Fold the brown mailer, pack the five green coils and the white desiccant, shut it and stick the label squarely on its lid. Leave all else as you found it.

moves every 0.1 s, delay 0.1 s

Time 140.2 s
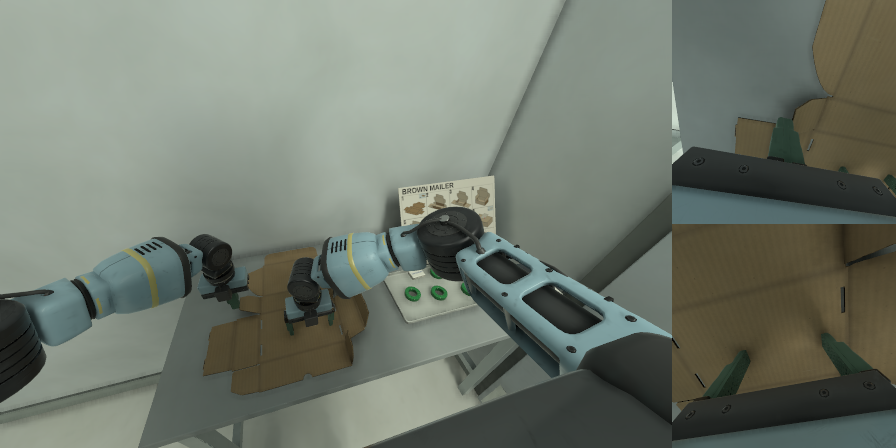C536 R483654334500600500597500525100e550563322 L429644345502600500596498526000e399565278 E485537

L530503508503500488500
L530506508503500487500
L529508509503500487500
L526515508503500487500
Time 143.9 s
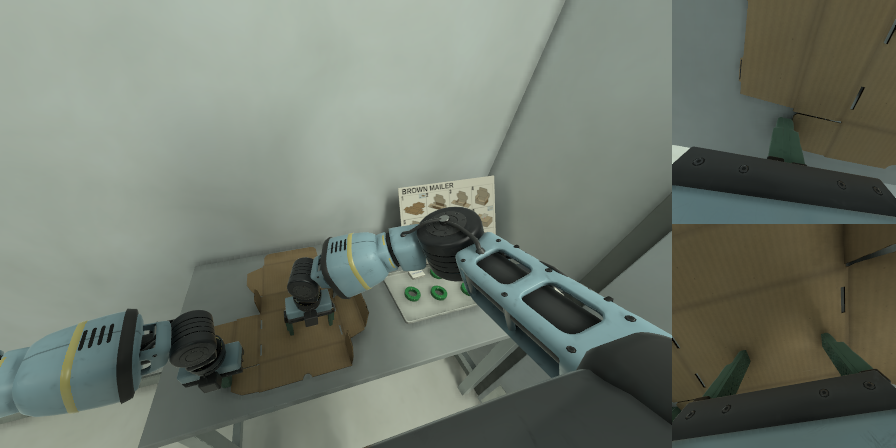C536 R483654333500600500597500525100e550563322 L436655300499600499596501526000e379570260 E485537

L505485502
L509480504
L514478505e503489508
L521479507502500495500e503491507
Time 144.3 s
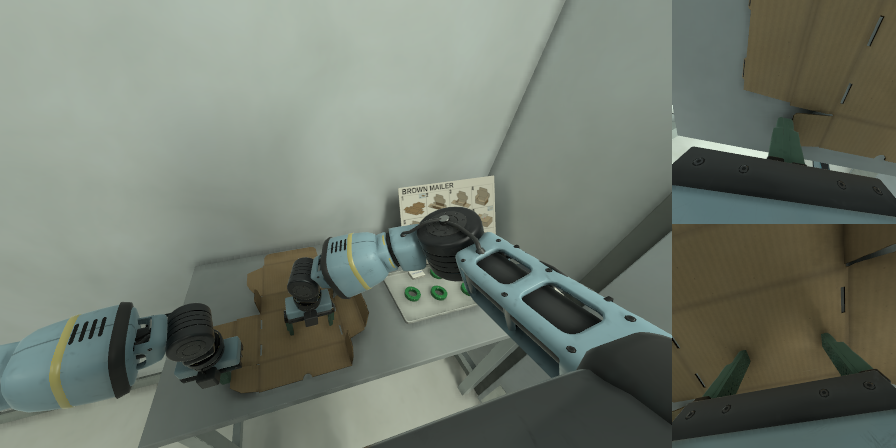C536 R483654334500600500597500525100e550563322 L437649301499600499596501526000e379567260 E485537

L526484508503500490500e501496503
L529493509503500488500
L529501509503500488500
L529505509503500487500
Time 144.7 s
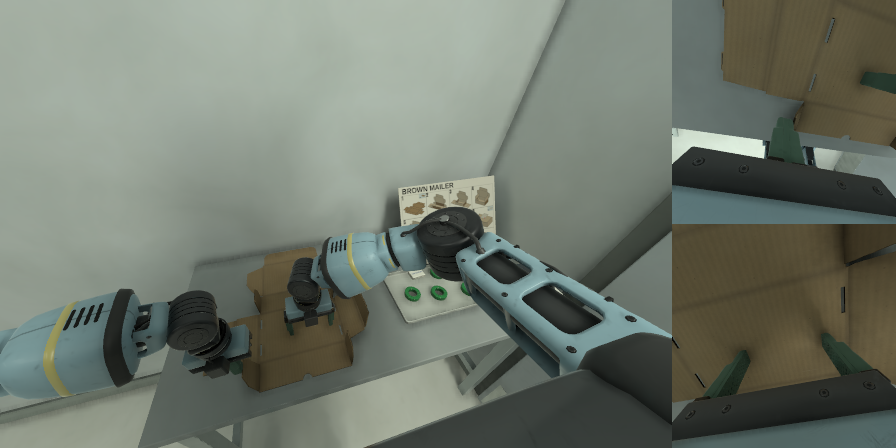C536 R483654333500600500597500525100e550562322 L447642303509600502596490526000e380565262 E485537

L528509508504500487500
L526515507504500487500
L523520507503500488500
L516521505502500492500
